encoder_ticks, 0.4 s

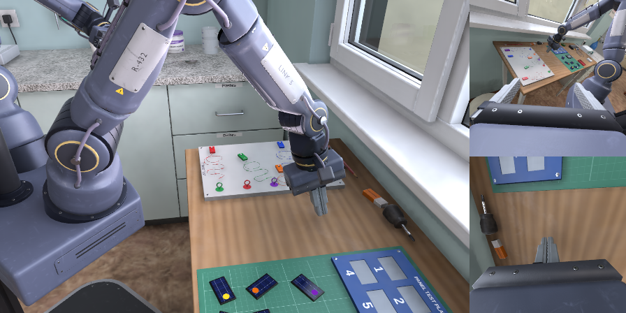R joints 49 22 4 107 -39 26 -65, 355 -538 26, 16 -21 -96, -74 62 -26, 1. L joints -4 15 -8 115 54 70 73, 378 51 250, -4 -93 -38, -95 -7 29, 110. Torso joints 482. Camera -228 -743 500, 69 51 -50, 60 -80 0
2611,2296,2098,3264,1607,2343,1303,1,2002,2221,1961,3356,2664,2841,2882,110,482

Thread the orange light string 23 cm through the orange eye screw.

2684,2273,2068,3280,1593,2274,1259,0,2002,2221,1961,3355,2664,2841,2882,110,482
